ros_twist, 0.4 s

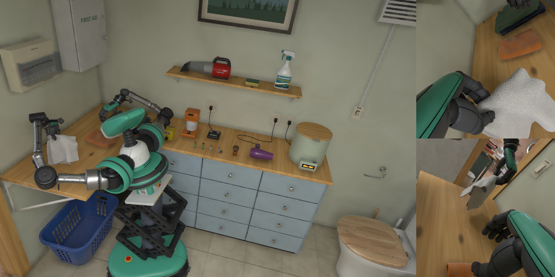R 400 -244 1075, 9 19 -98, 44 87 21, 50, tips 15 14 125, 21 79 125, 4 80 126, -13 80 122, -28 82 109. L 542 73 1085, 2 -4 -100, -38 93 -5, 9, tips 16 -36 124, 23 -60 126, 4 -59 126, -13 -54 123, -27 -53 109. Base. Camera -606 1178 2011, 18 -83 -52, -96 -28 10

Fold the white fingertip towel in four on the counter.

right_twist: {linear: {x: 0.000, y: 0.000, z: 0.000}, angular: {x: 0.00, y: 0.00, z: 0.00}}
right_gripper: {position: 0.050}
right_thumb: {thumb_x: 0.000, thumb_y: 0.000, thumb_z: 0.000}
right_index: {index_x: 0.000, index_y: 0.000, index_z: 0.000}
right_middle: {middle_x: 0.000, middle_y: 0.000, middle_z: 0.000}
right_ring: {ring_x: 0.000, ring_y: 0.000, ring_z: 0.000}
right_little: {little_x: 0.000, little_y: 0.000, little_z: 0.000}
left_twist: {linear: {x: -0.007, y: 0.001, z: 0.033}, angular: {x: -0.04, y: -0.01, z: 0.03}}
left_gripper: {position: 0.000}
left_thumb: {thumb_x: 0.000, thumb_y: 0.000, thumb_z: 0.000}
left_index: {index_x: 0.000, index_y: 0.000, index_z: 0.000}
left_middle: {middle_x: 0.000, middle_y: 0.000, middle_z: 0.000}
left_ring: {ring_x: 0.000, ring_y: 0.000, ring_z: 0.000}
left_little: {little_x: 0.000, little_y: 0.000, little_z: 0.000}
cmd_vel: {linear: {x: 0.000, y: 0.000}, angular: {z: 0.000}}
